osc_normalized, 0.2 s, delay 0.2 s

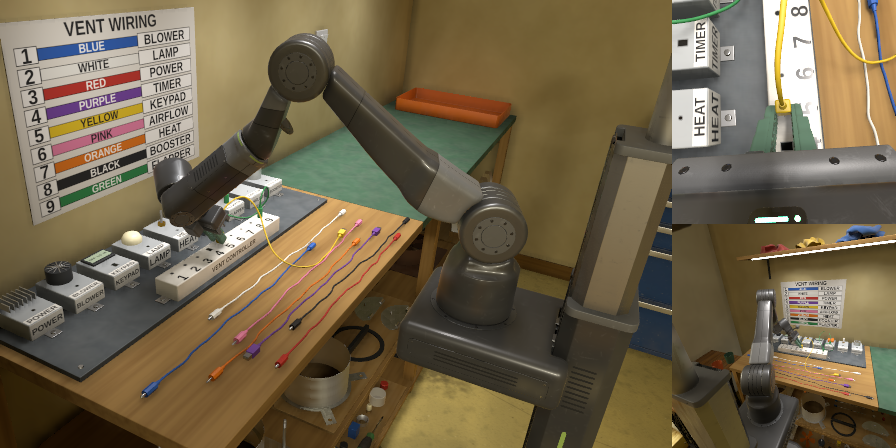R 655 12 72, -1 -59 -81, -100 2 0, 15. Base. Camera -54 988 695, 35 -83 -43, -90 -42 7

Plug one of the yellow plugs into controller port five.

[0.000, 0.000, 0.000, 0.000, 0.000, 0.000, 0.46, 0.000, 0.000, 0.000]
